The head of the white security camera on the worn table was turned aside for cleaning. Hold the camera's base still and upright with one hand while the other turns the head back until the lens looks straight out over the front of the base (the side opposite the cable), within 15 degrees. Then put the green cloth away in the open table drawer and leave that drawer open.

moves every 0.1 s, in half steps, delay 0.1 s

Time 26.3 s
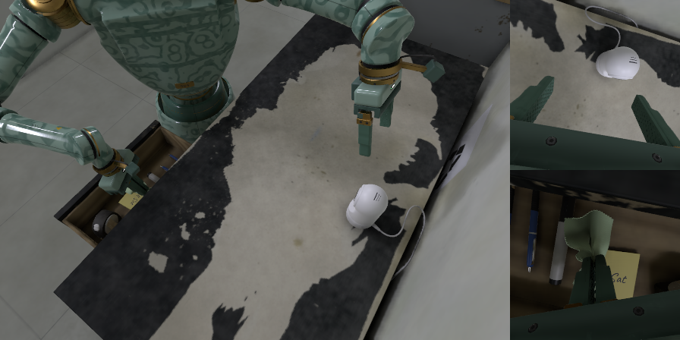C560 R415699351531595494483499402004e330637377 L558633347516593466446479418099e566618425

R500500500500500500536
hold
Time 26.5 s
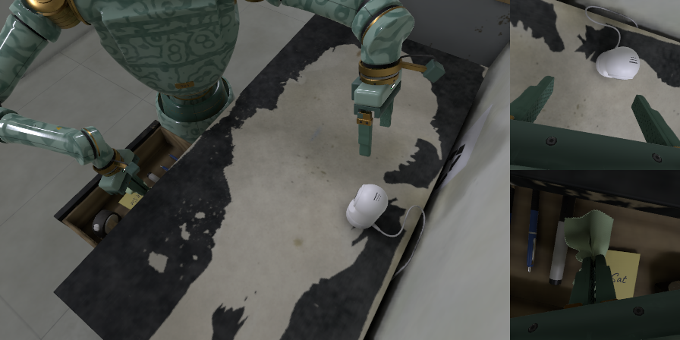C560 R415699351531595494483499402005e330637377 L558633347516593466446479418099e566618425

R499498502
hold
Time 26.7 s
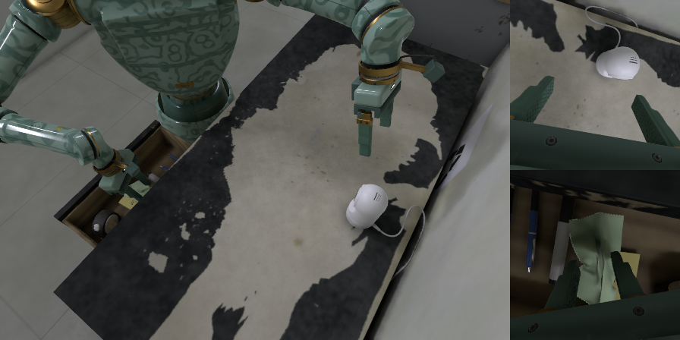C560 R415699351531595494483499402040e330637377 L558633347516593466446479418099e566618425

R499496502
R500480500
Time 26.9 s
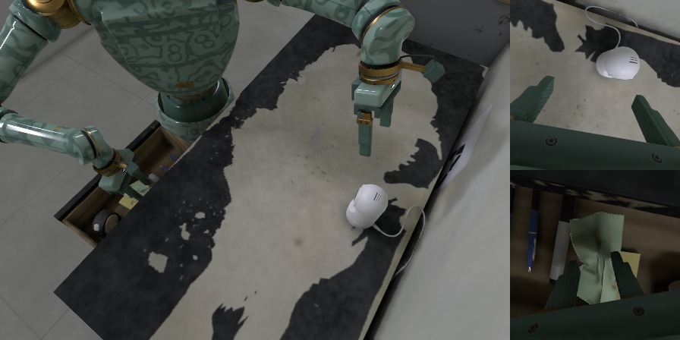C560 R415699351531595494483499401040e330637377 L558633347516593466446479418099e566618425

R500458500500500500505
R500434500
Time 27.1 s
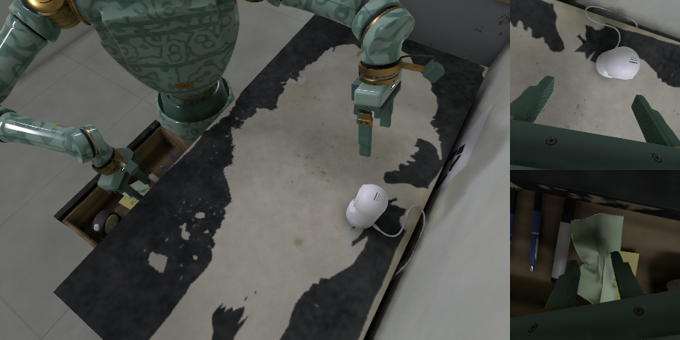C560 R415696351531595494483499401040e330637377 L558633347516593466446479418099e566618425

R499418502500500500509
R499406502
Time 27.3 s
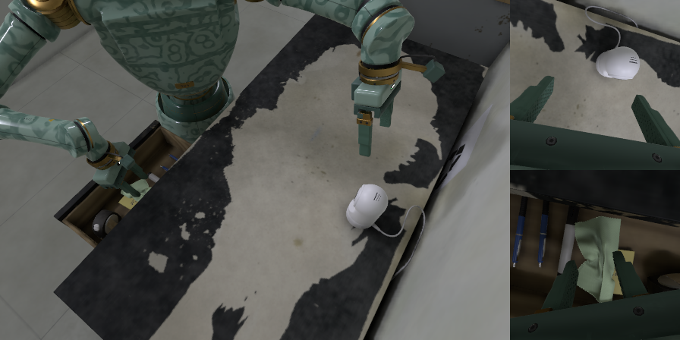C560 R415689351531595494483499402054e329634376 L558633347516593466446479418099e566618425

R499404502500500500511
R499404502
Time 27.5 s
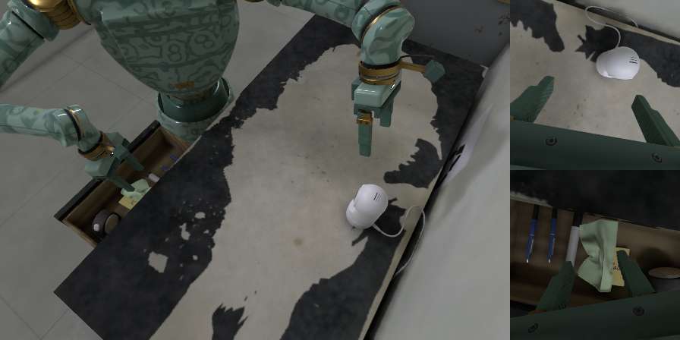C560 R415679351531595494483499402064e329630375 L558633347516593466446479418099e566618425

R499410502502498501505
R500428500
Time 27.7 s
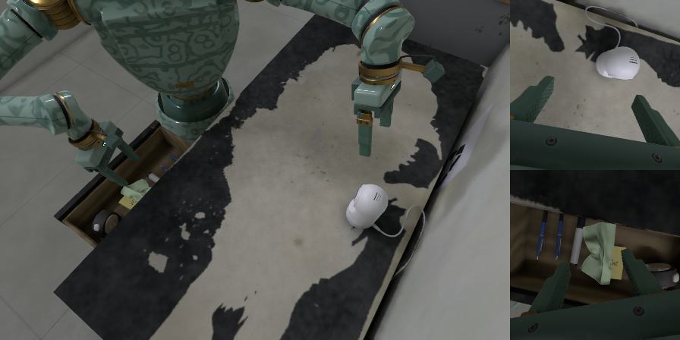C560 R415669351531595494483499402070e328625373 L558633347516593466446479418099e566618425

R502452501
R500476500
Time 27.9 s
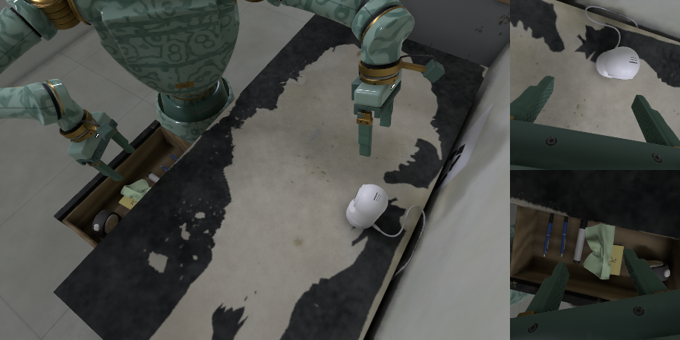C560 R415662351531595495483500401070e329621372 L558633347516593466446479418099e566618425

R499490502
hold
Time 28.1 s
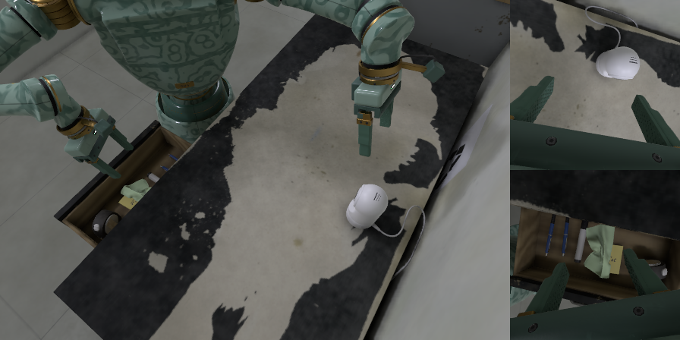C560 R415660351531595495483500401070e329620372 L558633347516593466446479418099e566618425

hold
R500500500
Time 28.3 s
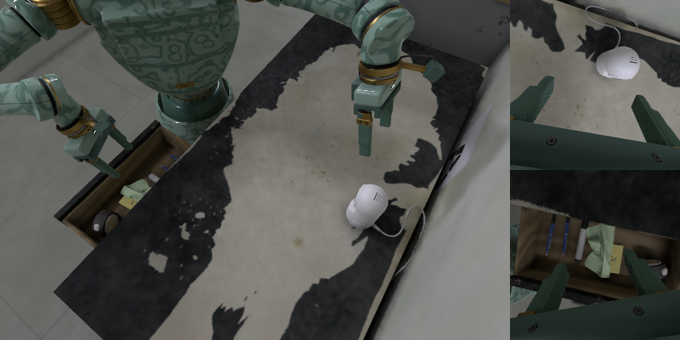C560 R415660351531595495483500401070e329620372 L558633347516593466446479418099e566618425

hold
hold
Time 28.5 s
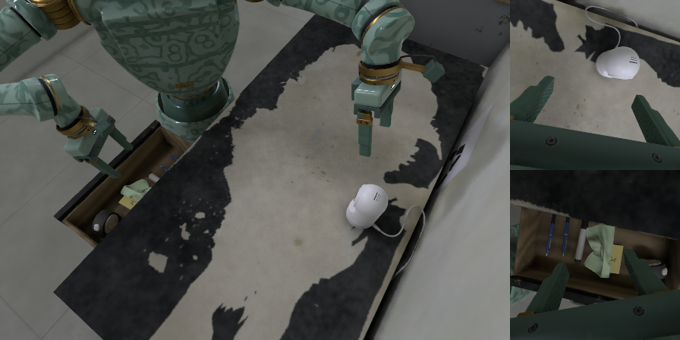C560 R415660351531595495483500401070e329620371 L558633347516593466446479418099e566618425

hold
hold
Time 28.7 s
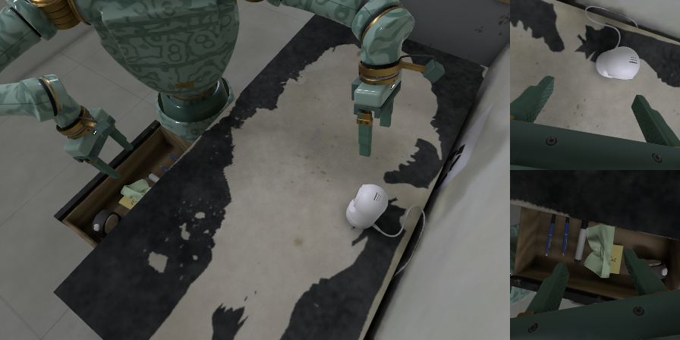C560 R415660351531595495483500401070e329620371 L558633347516593466446479418099e566618425

hold
hold
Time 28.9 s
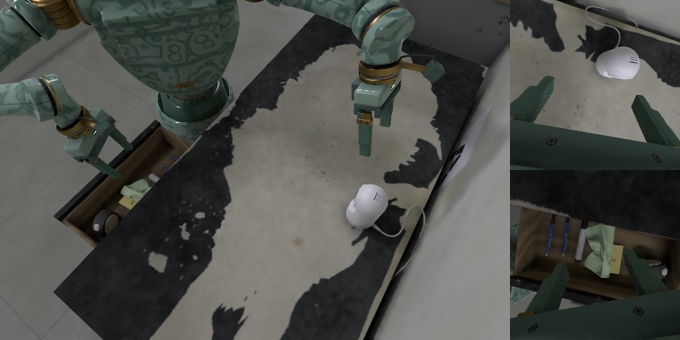C560 R415660351531595495483500401070e329620371 L558633347516593466446479418099e566618425

done
